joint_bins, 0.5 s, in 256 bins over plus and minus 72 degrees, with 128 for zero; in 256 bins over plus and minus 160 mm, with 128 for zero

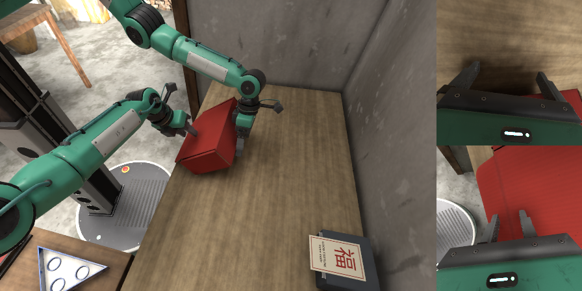R joints 29 27 -82 101 11 -58 4, 443 -10 85, 41 29 -87, 91 -23 35, 38. L joints 35 -9 -25 42 25 -75 6, 629 -20 53, -7 -28 -96, -22 -93 29, 110. Torso joints 904. Base. Camera 596 -500 633, -7 62 -78, 100 7 -3

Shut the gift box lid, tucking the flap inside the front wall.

126 126 128 122 120 131 130 93 130 127 128 125 128 129 127 255 127 128 128 128
